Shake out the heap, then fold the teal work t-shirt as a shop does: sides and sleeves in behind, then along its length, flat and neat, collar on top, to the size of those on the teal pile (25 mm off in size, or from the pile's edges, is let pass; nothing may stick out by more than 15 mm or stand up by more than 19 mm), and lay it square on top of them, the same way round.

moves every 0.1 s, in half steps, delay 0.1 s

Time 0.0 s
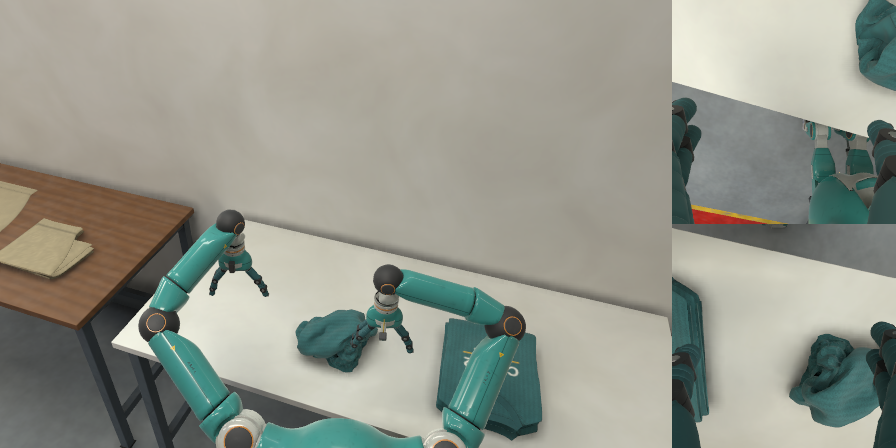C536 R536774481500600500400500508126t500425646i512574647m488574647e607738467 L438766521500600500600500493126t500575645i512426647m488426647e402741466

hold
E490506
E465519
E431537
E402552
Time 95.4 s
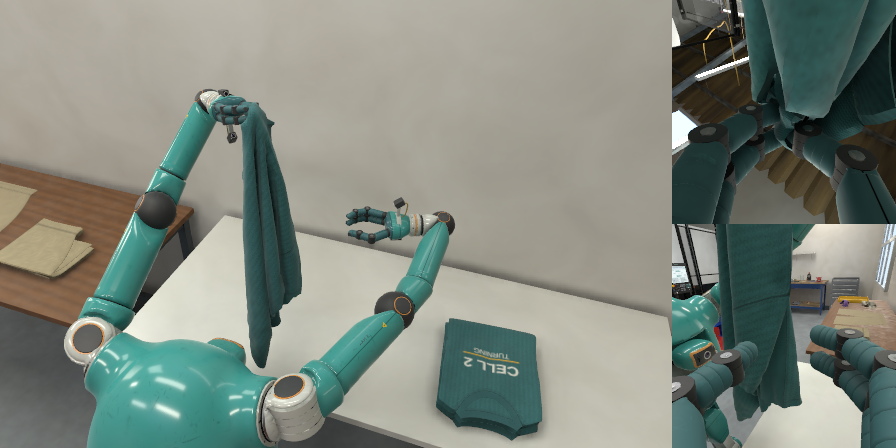C536 R516713529400499494494500600040t500471646i512528647m488528647e540728468 L457627514554472420583500556000t500505647i512494647m488495648e398688507

hold
hold
hold
R492498496499498503500
R484494490499496504500 Lm500515493
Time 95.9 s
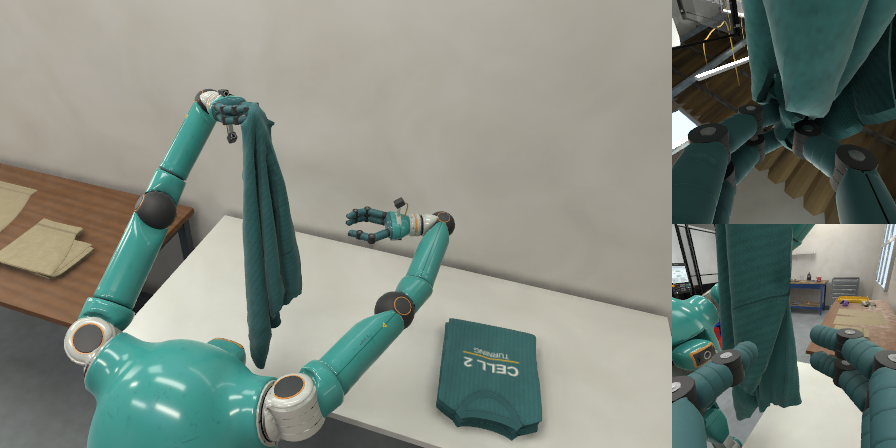C536 R516713529400499494494500600040t500471646i512528647m488528647e540728468 L457627514554472420583500556000t500505647i512494647m488495648e398688507

R478490484500494506500e520536485
R472488480499492509500e517544486
R468488479499490509500e509546489
R468484479499492509500e506538492
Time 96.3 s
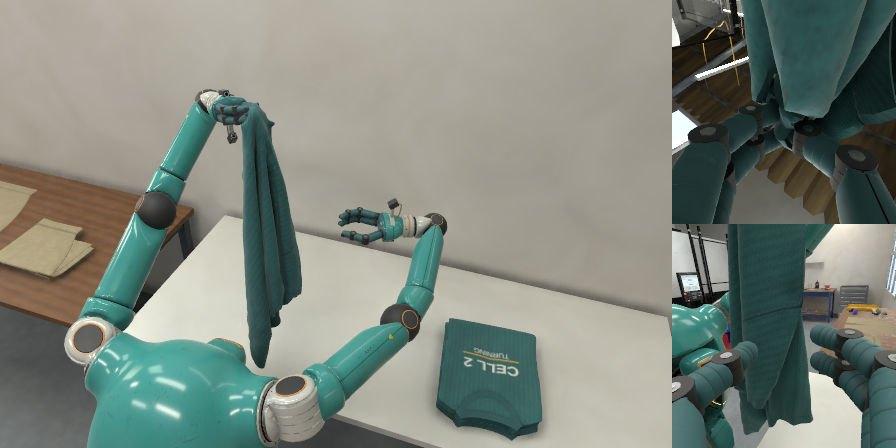C536 R510711526401493488488500599040t500471646i512528647m488528647e544735465 L457627514554472421583500556000t500505647i512494647m488495648e398689508

R473490481499494509500e503532497
R483492487500494506500e499524498
R492498494e498512501
R497500499e498506501
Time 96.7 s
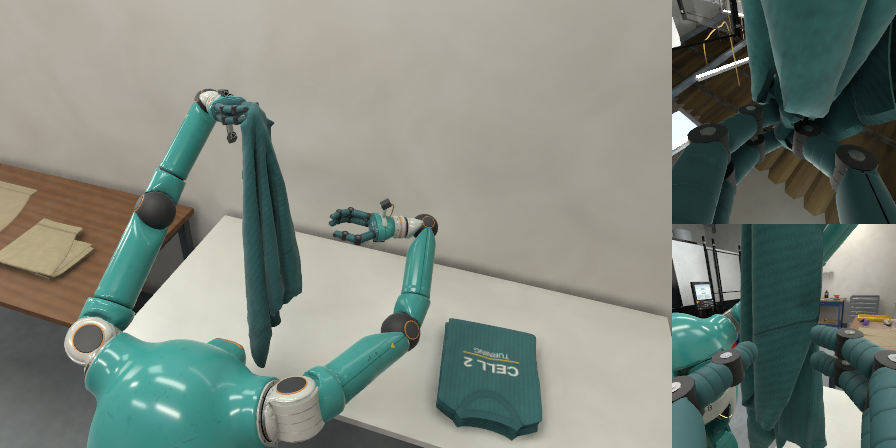C536 R505709522402488484484500599040t500471646i512528647m488528647e545742464 L457627514554472420583500556000t500505647i512494647m488495648e398688508

Re497500499
hold
hold
hold
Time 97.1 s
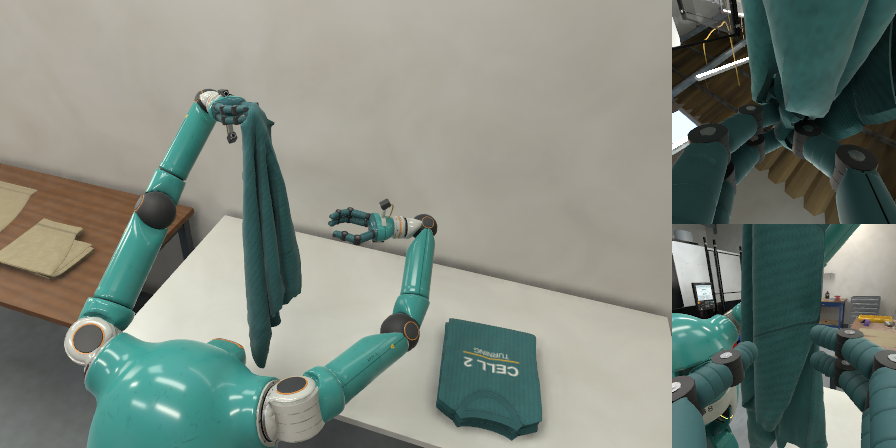C536 R505708522402488484484500599040t500471646i512528647m488528647e544743464 L457627514554472420583500556000t500505647i512494647m488495648e398688508

L500500500
hold
hold
hold
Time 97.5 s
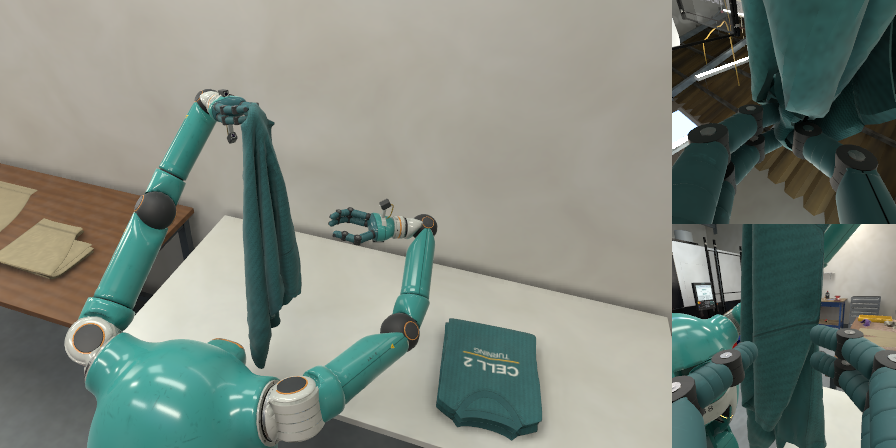C536 R505709522402488484484500599040t500471646i512528647m488528647e544743464 L457627514554472421583500556000t500505647i512494647m488495648e397689508

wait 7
L500500500503498497500
L500500500506496494500
L500500500507496489500
L498500501510494486500
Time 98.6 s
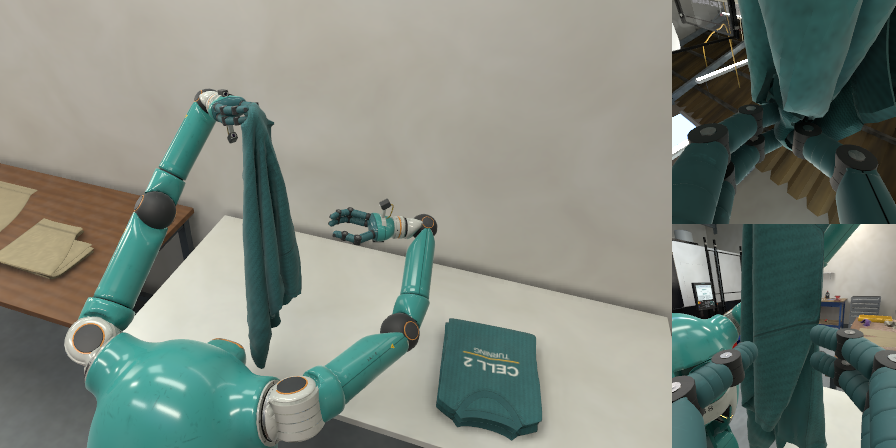C536 R505709522402488484484500599040t500471646i512528647m488528647e544743464 L457627514555473421582497557000t500505647i512494647m488495648e397689508

L499502503512494486500
L500500500512494486500
L502502499512494486500
L499502503512494486500
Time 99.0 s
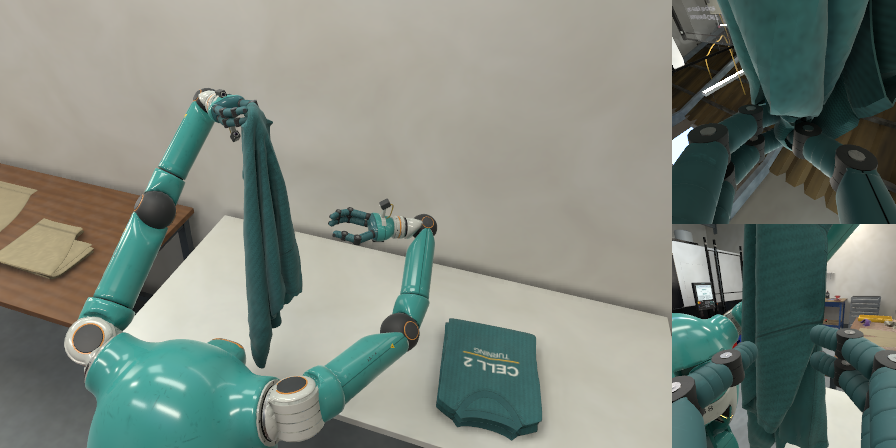C536 R505708522402488484484500599040t500471646i512528647m488528647e544743464 L457627514555474421578484560000t500505647i512494647m488495648e397688508

L499500503512494486500
L500500500512494486500
L500500500512492486500
L498502501512492486500
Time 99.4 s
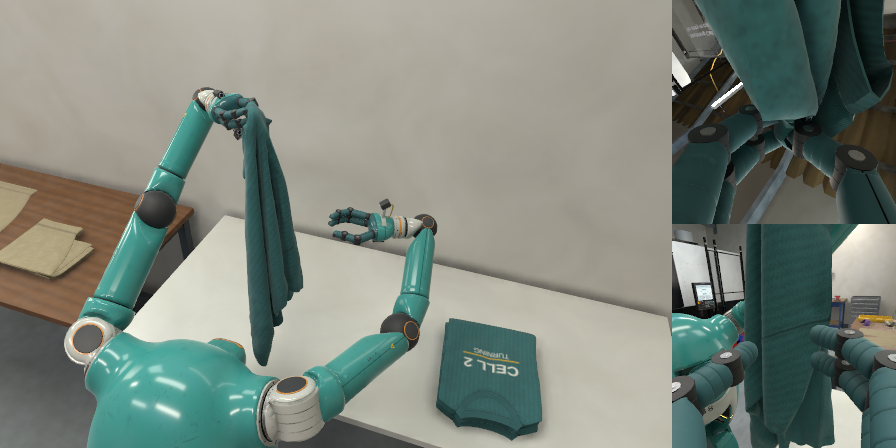C536 R505708522402488484484500599040t500471646i512528647m488528647e544743464 L457628514556476421573470561000t500505647i512494647m488495648e398687507

L498502501512494486500
L501502502510494486500
L502500499512494486500
L499502503512494486500
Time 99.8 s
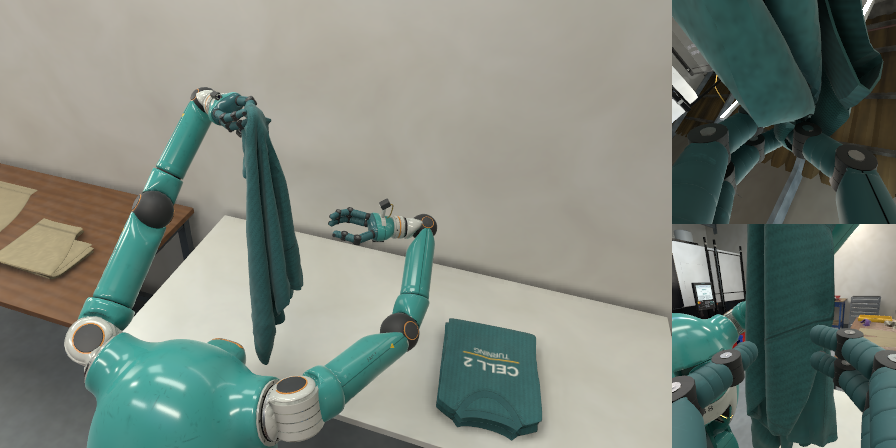C536 R505708522402488484484500599040t500471646i512528647m488528647e544743464 L456628514558476422566457562000t500505647i512494647m488495648e396689509

L498500501512494486500
L499502503512492484500
L500500500512492484500
L500502500512494486500
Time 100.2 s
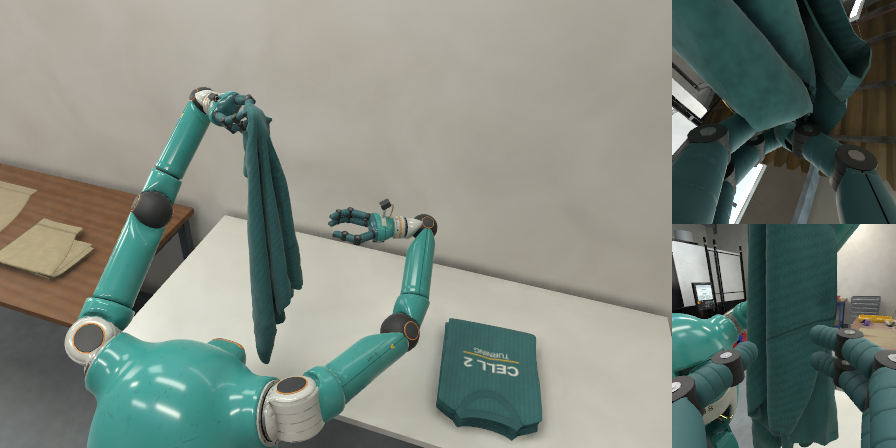C536 R505708522402488484484500599040t500471646i512528647m488528647e544743464 L456628515559477423557444560000t500505647i512494647m488495648e394690510

L500502500512494486500
L500500500512494486500
L499500503512494486500
L498500501510494486500
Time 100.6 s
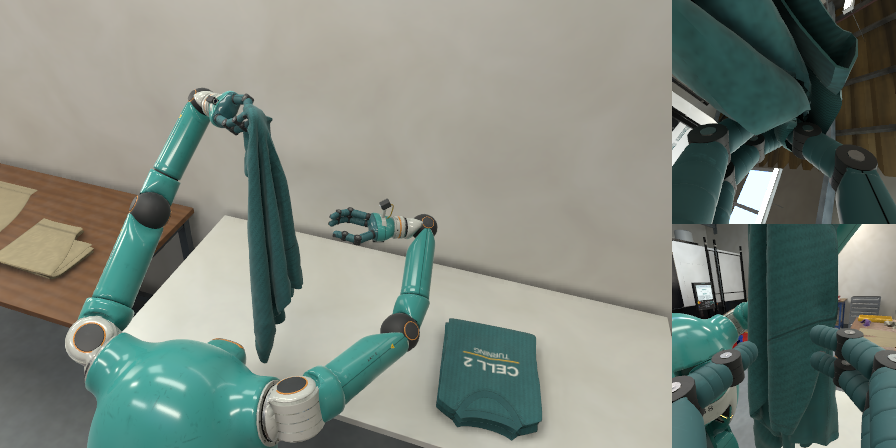C536 R505709522402488484484500599040t500471646i512528647m488528647e544743464 L456629515561478424548433557000t500505647i512494647m488495648e393691511

L500502500509494489500
L500502500508496491500
L500500500
hold
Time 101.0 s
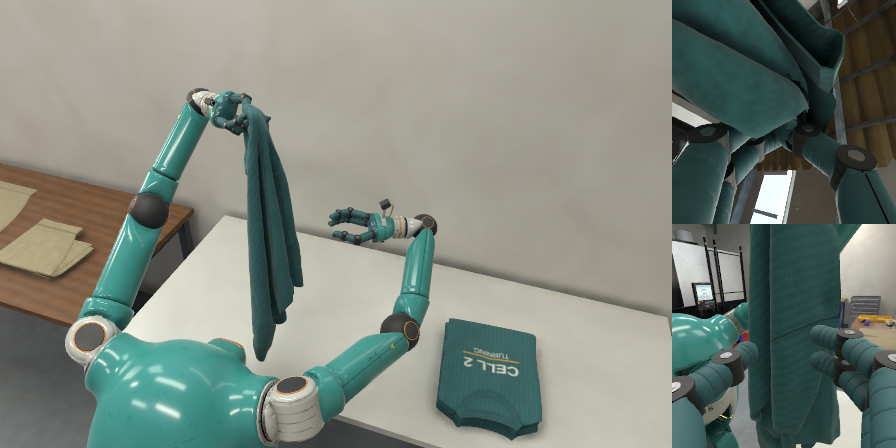C536 R505709522402488484484500599040t500471646i512528647m488528647e544743464 L456629515562478424539426554000t500505647i512494647m488495648e392692512

hold
hold
hold
hold
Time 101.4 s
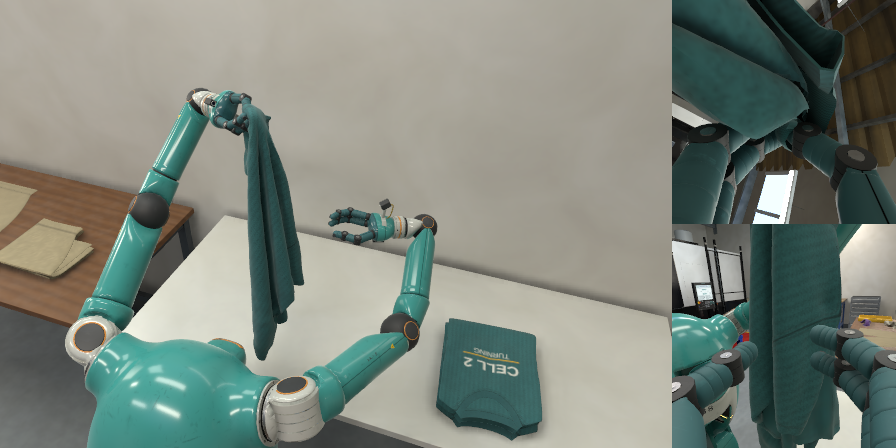C536 R505708522402488484484500599040t500471646i512528647m488528647e544743464 L456629515562478424539425554000t500505647i512494647m488495648e392692512

hold
hold
hold
hold
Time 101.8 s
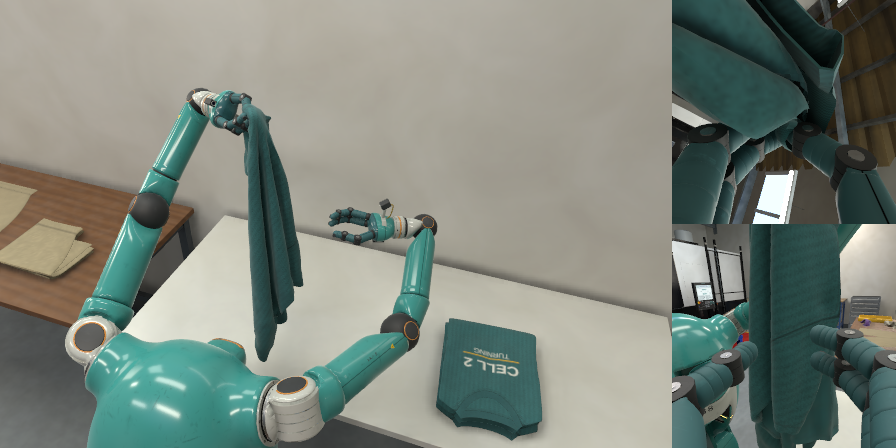C536 R505708522402488484484500599040t500471646i512528647m488528647e544743464 L456629515562478424539425554000t500505647i512494647m488495648e392692512

hold
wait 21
L498500501504496499500
L497498503508494498500
L495498504513492496500
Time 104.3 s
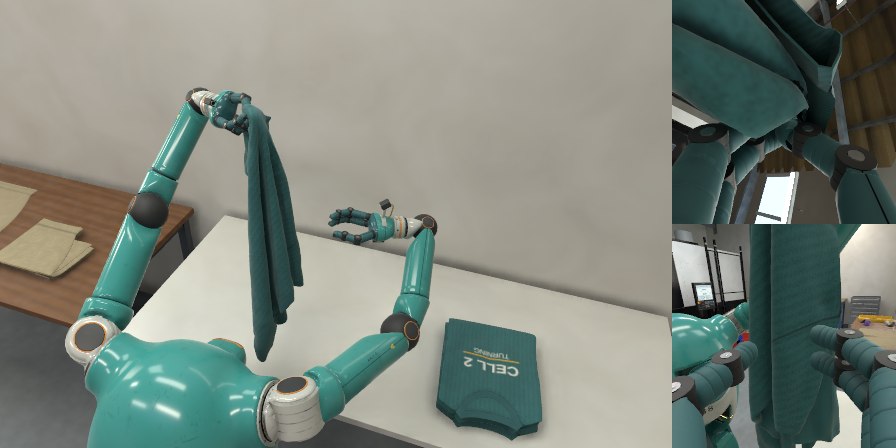C536 R505709522402488484484500599040t500471646i512528647m488528647e544743464 L456629516563479425538424553000t500505647i512494647m488495648e391692512

L495496504517490494500
L493496504519488494500
L494496506519486494500
L494498506519486494500
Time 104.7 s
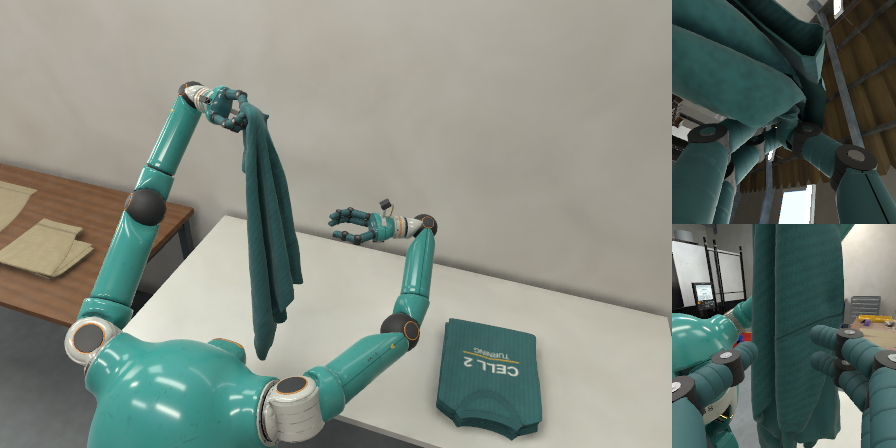C536 R505708522402488484484500599040t500471646i512528647m488528647e544743464 L455629517568486428531416546000t500505647i512494647m488494648e391688509

L494498506517488494500
L494496506517488494500
L494496506519488494500
L494498506519488494500
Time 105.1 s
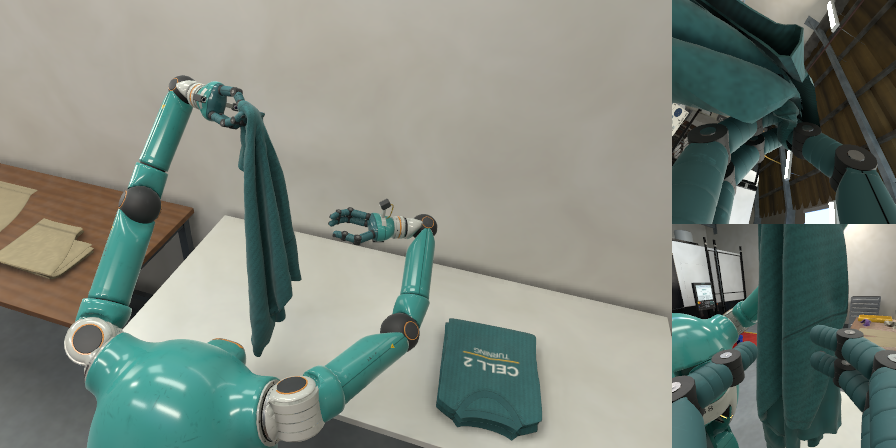C536 R505709522402488484484500599040t500471646i512528647m488528647e544743464 L454628518574492433523410536000t500505647i512494647m488494648e389684507

L496496506519486494500
L494496506519486494500
L493498504519488494500
L496498506517488494500
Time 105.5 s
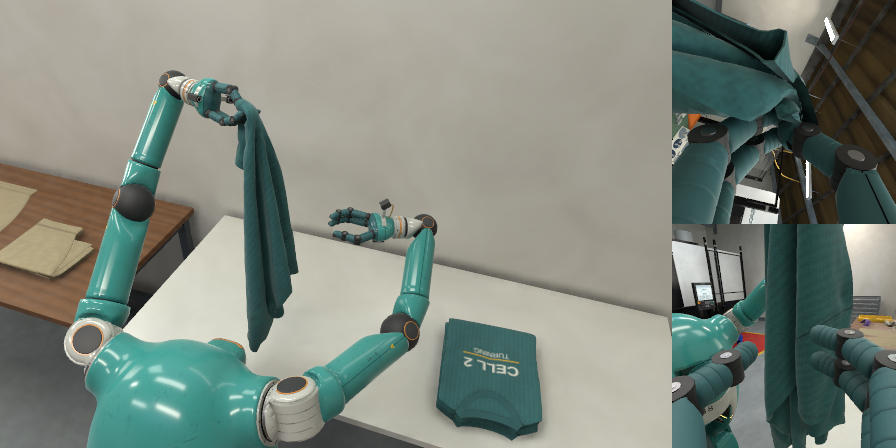C536 R505709522402488484484500599040t500471646i512528647m488528647e544743464 L453628520580498440516404525000t500505647i512494647m488494648e386683507

L496498506517488494500
L496498506519488494500
L496498506519488494500
L496498506520488496500
